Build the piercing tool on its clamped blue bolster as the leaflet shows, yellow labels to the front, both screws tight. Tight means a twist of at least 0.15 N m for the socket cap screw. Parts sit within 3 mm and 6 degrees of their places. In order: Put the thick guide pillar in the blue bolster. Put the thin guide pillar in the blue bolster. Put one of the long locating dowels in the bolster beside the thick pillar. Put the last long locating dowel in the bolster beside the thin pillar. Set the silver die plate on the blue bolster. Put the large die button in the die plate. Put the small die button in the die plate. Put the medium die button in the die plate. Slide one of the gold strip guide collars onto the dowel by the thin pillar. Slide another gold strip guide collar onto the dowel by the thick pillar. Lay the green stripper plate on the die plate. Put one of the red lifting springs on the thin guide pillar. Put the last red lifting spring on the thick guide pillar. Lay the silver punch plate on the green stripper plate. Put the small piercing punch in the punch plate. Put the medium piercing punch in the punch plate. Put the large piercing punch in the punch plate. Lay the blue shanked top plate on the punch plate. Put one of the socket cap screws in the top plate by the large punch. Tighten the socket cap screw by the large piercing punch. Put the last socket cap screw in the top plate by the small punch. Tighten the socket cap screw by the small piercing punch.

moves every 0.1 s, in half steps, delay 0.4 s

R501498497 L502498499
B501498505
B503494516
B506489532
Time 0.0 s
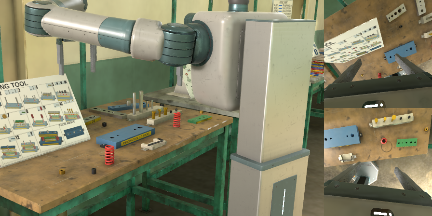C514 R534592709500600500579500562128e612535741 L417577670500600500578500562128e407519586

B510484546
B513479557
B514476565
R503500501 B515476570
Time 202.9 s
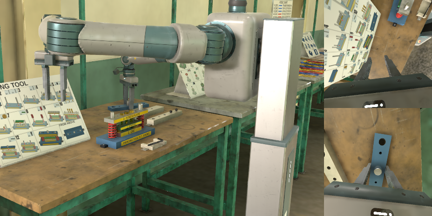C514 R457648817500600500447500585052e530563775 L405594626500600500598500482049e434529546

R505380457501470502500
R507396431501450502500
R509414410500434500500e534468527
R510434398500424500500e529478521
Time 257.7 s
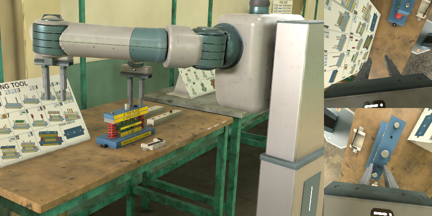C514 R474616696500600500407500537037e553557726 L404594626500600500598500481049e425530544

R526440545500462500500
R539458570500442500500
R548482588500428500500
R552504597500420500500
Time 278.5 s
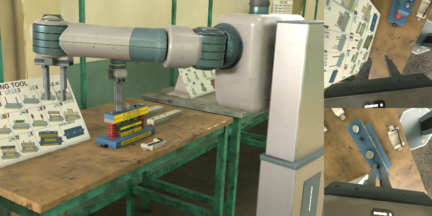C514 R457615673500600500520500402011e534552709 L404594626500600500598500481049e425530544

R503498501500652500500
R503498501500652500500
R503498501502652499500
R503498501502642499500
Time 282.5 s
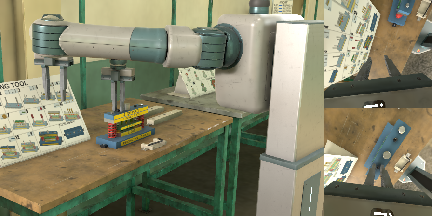C514 R457615673500600500599500487018e534549710 L404594626500600500598500481049e425530544

R502498499500358500500
R502498499500370500500
R504498498500400500500
R504498500500438500500
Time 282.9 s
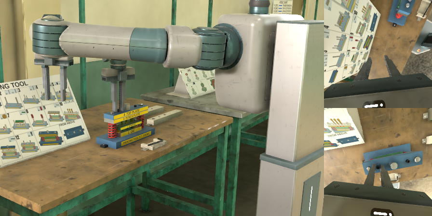C514 R457615673500600500576500564018e534547710 L404594626500600500598500481049e425530544

hold
R503498501
hold
hold
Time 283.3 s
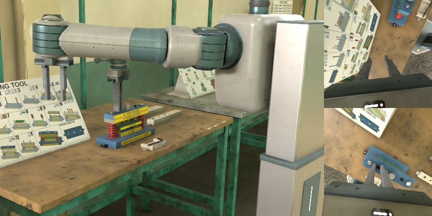C514 R457615673500600500520500598018e534545710 L404594626500600500598500481049e425530544

hold
R504498500500500500482
hold
hold
hold
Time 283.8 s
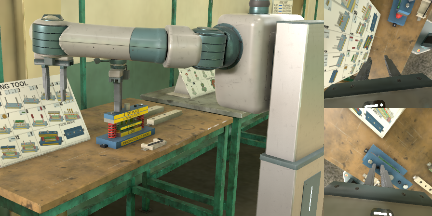C514 R457615673500600500512500599018e534545710 L404594626500600500598500481049e425530544

R503498501500506500500
R503498501500532500500
R503498501500566500500
R503498501500600500500
R503498501500626500500
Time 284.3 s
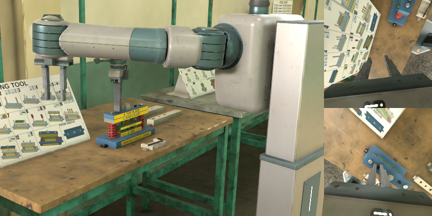C514 R457615673500600500512500599012e534545710 L404594626500600500598500481049e425530544

R503498501500640500500e500520496
R503498501500646500500
R503498501500650500500
R503498501500650500500
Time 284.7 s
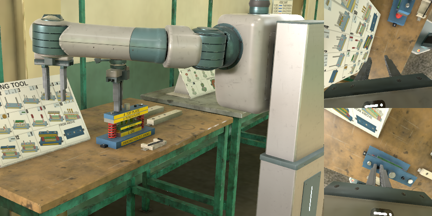C514 R457615673500600500539500592012e534545710 L404594626500600500598500481049e425530544

R503498501500650500500
R503498501500650500500
R503498501500650500500
R503498501500650500500
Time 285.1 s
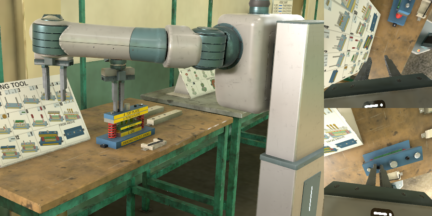C514 R457615673500600500593500538012e534548710 L404594626500600500598500481049e425530544

R503498501500650500500
R503498501500652500500
R503498501500652500500
R503498501500650500500
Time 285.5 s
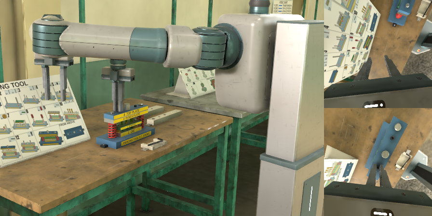C514 R457615673500600500591500457012e534549710 L404594626500600500598500481049e425530544

R503498501500650500500e498522492
R503498501500650500500
R503498501500650500500
R503498501500650500500
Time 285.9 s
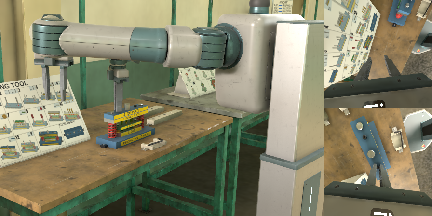C514 R457615673500600500530500405012e534551710 L404594626500600500598500481049e425530544

R503498501500650500500
R503498501500650500500
R503498501500652500500
R503498501500650500500e494528485
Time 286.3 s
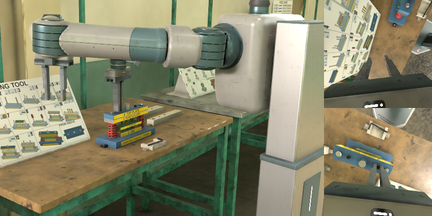C514 R457615673500600500450500413012e534554709 L404594626500600500598500481049e425530544

R503498501500638500500
R503498501500618500500
R503498501500580500500
R503498501500544500500
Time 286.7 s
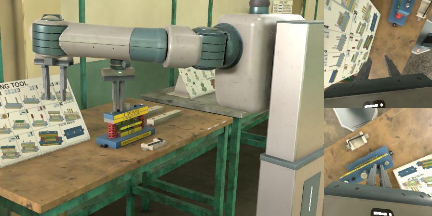C514 R457615673500600500402500478012e534558708 L404594626500600500598500481049e425530544

hold
hold
hold
hold
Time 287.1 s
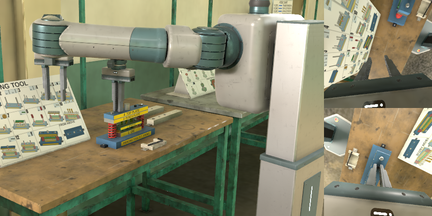C514 R457615673500600500410500544012e534561707 L404594626500600500598500481049e425530544

R503498501500500500510
R503498501500498500507
R502498499500494500500
R504496498500466500500
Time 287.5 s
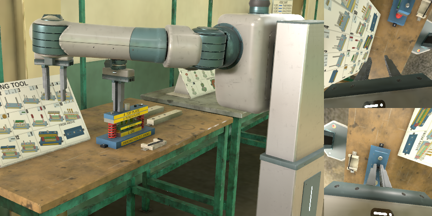C514 R457615673500600500414500551012e534562707 L404594626500600500598500481049e425530544

R504496498500434500500
R504496498500398500500
R504498500500374500500
R504498500500360500500
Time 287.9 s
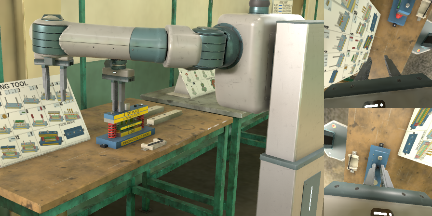C514 R457615674500600500414500551019e534562707 L404594627500600500598500481049e425530544

R503498501500354500500
R502498499500352500500
R503498501500352500500
R503498501498352501500
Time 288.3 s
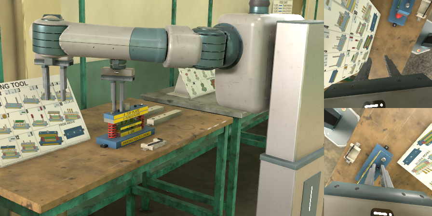C514 R457615673500600500400500507019e534559707 L404594626500600500598500481049e425530544

R503498501498350501500
R504498500498350501500
R504498500500350500500
R503496501501350502500
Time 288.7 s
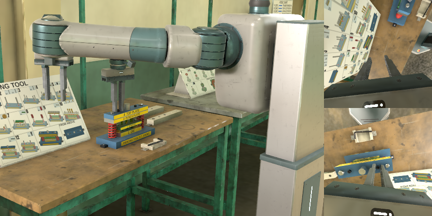C514 R457615673500600500426500433019e534555708 L404594626500600500598500481049e425530544

R502498499500350500500
R503498501500350500500e496492497
R504498500500352500500
R504498500498352501500
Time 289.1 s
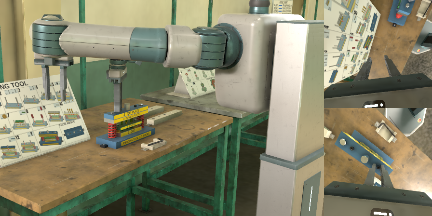C514 R457615673500600500499500400019e534552709 L404594627500600500598500481049e425530544

R504498500498350501500
R502496499500350500500
R502498499500350500500
R502498499500350500500
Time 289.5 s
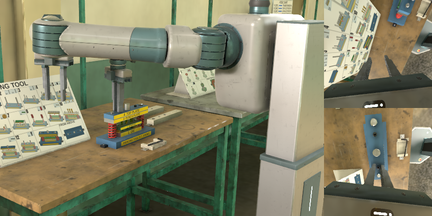C514 R457615673500600500572500431019e534550710 L404594626500600500598500481049e425530544

R504498500500350500500
R503496501500350500500
R503496501500354500500
R503498501500364500500
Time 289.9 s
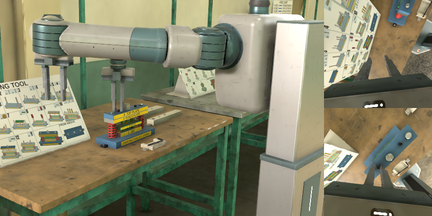C514 R457615673500600500600500506019e534548710 L404594627500600500598500481049e425530544

R504498498500382500500
R504498500500420500500
R504498500500456500500
hold
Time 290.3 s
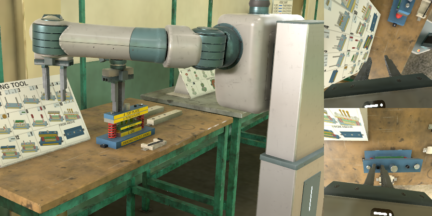C514 R457615673500600500564500577019e534546710 L404594627500600500598500481049e425530544

hold
hold
hold
R502498499500500500481
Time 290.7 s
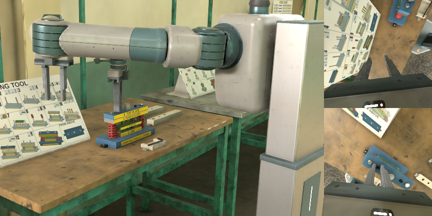C514 R457615673500600500517500599019e534545710 L404594626500600500598500481049e425530544

hold
hold
hold
R503498501501506502500
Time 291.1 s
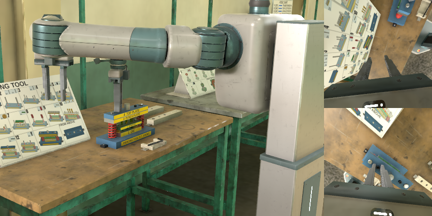C514 R457615673500600500514500599019e534545710 L404594626500600500598500481049e425530544

R503498501501532502500
R503498501501566502500
R504498500500600500500
R504498500500624500500e497518495
R504498500500640500500
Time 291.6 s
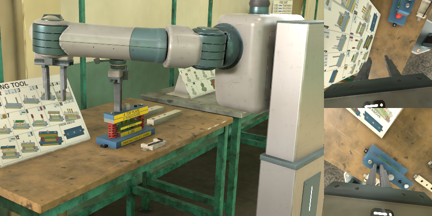C514 R457615673500600500516500599012e533545710 L404594626500600500598500481049e425530544

R504498500500646500500
R504498500500648500500
R503498501500650500500
R503498501500650500500
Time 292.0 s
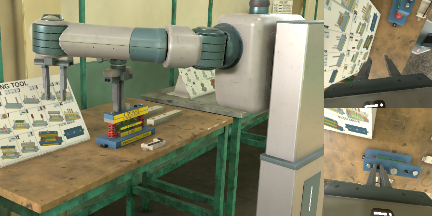C514 R457615673500600500564500577012e534546710 L404594626500600500598500481049e425530544

R504498500500650500500
R504498500500650500500
R504498500500650500500
R504498500500650500500
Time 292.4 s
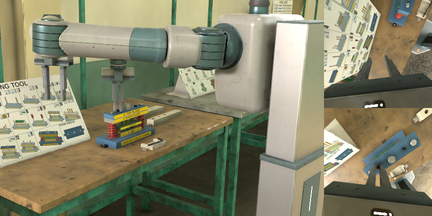C514 R457615673500600500600500506012e534548710 L404594626500600500598500481049e425530544

R504498500500650500500
R504498500500650500500
R504498500500650500500e495520491
R504498500500650500500
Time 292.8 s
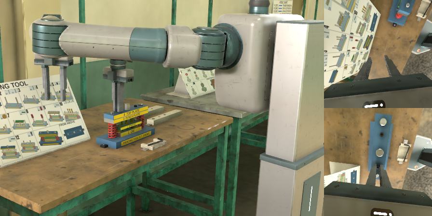C514 R457615673500600500572500431012e534550710 L404594626500600500598500481049e425530544

R504498500500650500500
R504498500500650500500
R504498500500648500500
R504498500500648500500
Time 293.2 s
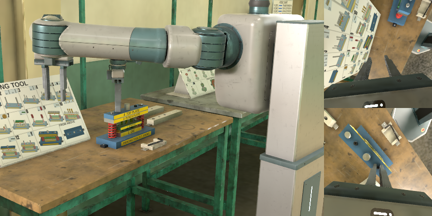C514 R457615673500600500498500400012e534552710 L404594626500600500598500481049e425530544

R504498500500650500500e495528487
R504498500500650500500
R504498500500648500500
R504498500500636500500
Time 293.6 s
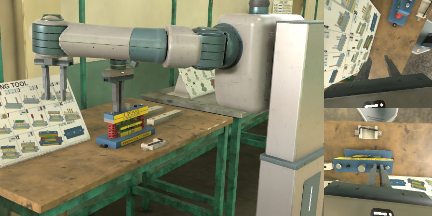C514 R457615673500600500425500433012e534555709 L404594626500600500598500481049e425530544

R504498500500618500500
R504498500500580500500
R504498500500544500500
hold
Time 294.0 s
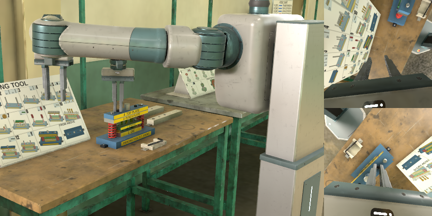C514 R457615673500600500400500509012e534559708 L404594626500600500598500481049e425530544

hold
hold
hold
R504498500500500500510
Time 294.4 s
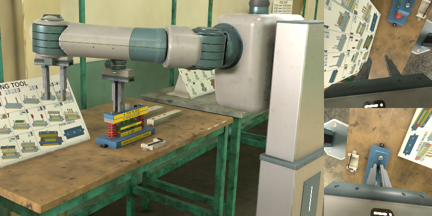C514 R457615673500600500413500550012e534561707 L404594626500600500598500481049e425530544

R504498500500500500507
hold
R502498499
R502498499500494500500
R502498499500464500500
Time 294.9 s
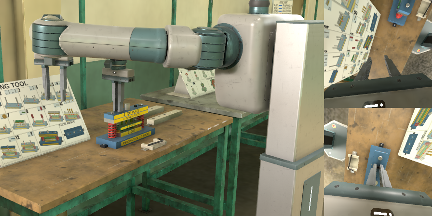C514 R457616673500600500414500551021e534561707 L404594626500600500598500481049e425530544

R502496499500430500500
R502496499500394500500e498444514
R503498501498370501500e498434517
R504498503498356501500
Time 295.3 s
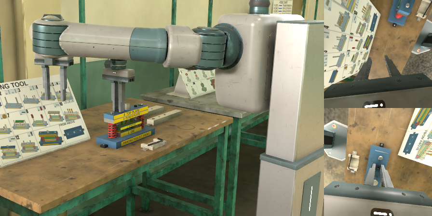C514 R457616673500600500414500551019e534561707 L404594627500600500598500481049e425530544

R505498502498350501500
R504498500500348500500
R503498501500348500500
R502498499500348500500
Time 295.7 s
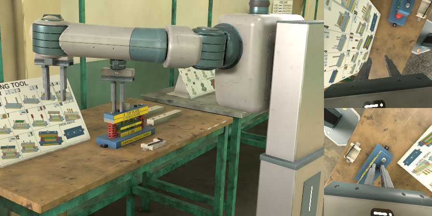C514 R457615673500600500400500505019e534555708 L404594626500600500598500481049e425530544

R502498499498348501500
R502496499498346501500
R503496501498346501500
R504498500500346500500
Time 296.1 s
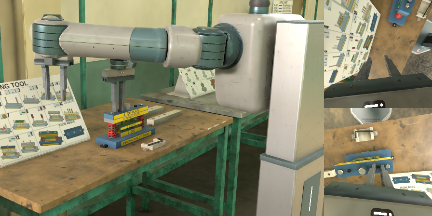C514 R457616673500600500429500430019e534550710 L404594627500600500598500481049e425530544

R504498500501348502500
R504498500501348502500
R503498501500346500500
R503498501500346500500
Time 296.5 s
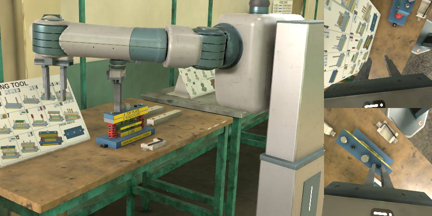C514 R457615673500600500505500400019e534548710 L404594626500600500598500481049e425530544

R502498499500346500500
R504498498500348500500
R504498500500348500500
R504498500500348500500
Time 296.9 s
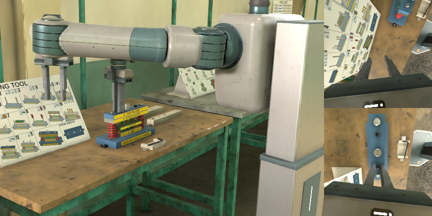C514 R457615673500600500578500437019e534546710 L404594626500600500598500481049e425530544

R503498501500346500500
R503496501500348500500
R503496501500358500500
R502496499500376500500
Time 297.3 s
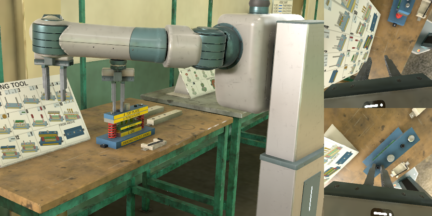C514 R457616673500600500599500516019e534544710 L404594626500600500598500481049e425530544

R504498498500416500500
R504498498500454500500
hold
hold
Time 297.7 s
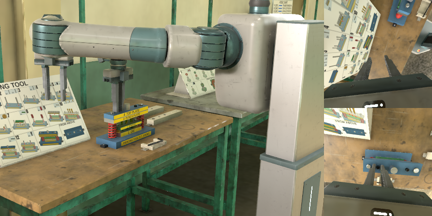C514 R457615673500600500555500583019e534543711 L404594626500600500598500481049e425530544

R503498501500498500500
hold
hold
hold
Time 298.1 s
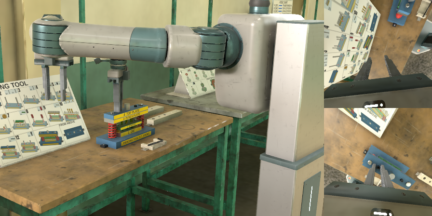C514 R457615673500600500522500598019e534543710 L404594626500600500598500481049e425530544

R504498500500500500481
hold
hold
hold
R504498500500506500500
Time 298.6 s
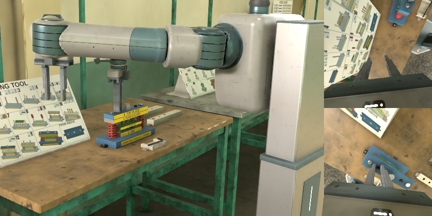C514 R457615673500600500521500598019e534543710 L404594626500600500598500481049e425530544

R503498501500532500500
R503498501500566500500
R503498501500604500500
R503498501500630500500
R503498501500644500500
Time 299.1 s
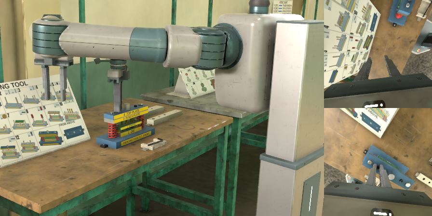C514 R457615673500600500521500598012e534543710 L404594626500600500598500481049e425530544

R503498501500650500500
R503498501500654500500
R503498501500654500500
R503498501500654500500e497518495
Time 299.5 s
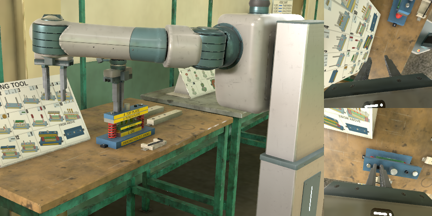C514 R457615673500600500563500578012e534543710 L404594626500600500598500481049e425530544

R503498501500654500500
R503498501500654500500
R503498501500654500500
R503498501500654500500
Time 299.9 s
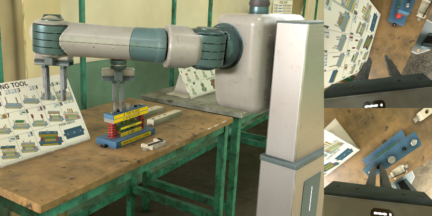C514 R457615673500600500600500506012e534544711 L404594626500600500598500481049e425530544

R503498501500654500500
R503498501500656500500
R504498500500656500500
R504498500500656500500
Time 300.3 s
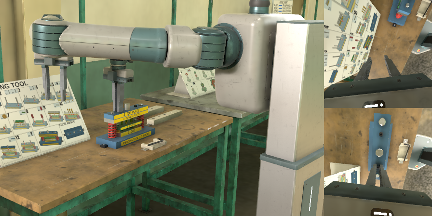C514 R457616673500600500570500429012e534546710 L404594626500600500598500481049e425530544

R504498500500654500500
R504498500500654500500
R503498501500654500500
R503498501500654500500
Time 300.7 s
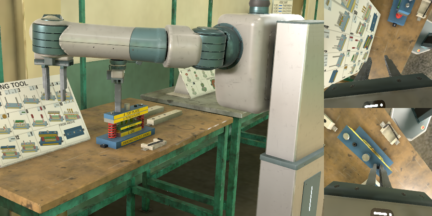C514 R457616673500600500493500400012e534548710 L404594626500600500598500481049e425530544

R503498501498652501500
R503498501500640500500
R503498501500622500500
R503498501500584500500
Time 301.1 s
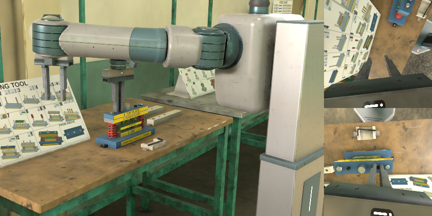C514 R457616673500600500421500439012e534550710 L404594626500600500598500481049e425530544

hold
R504498500
hold
hold
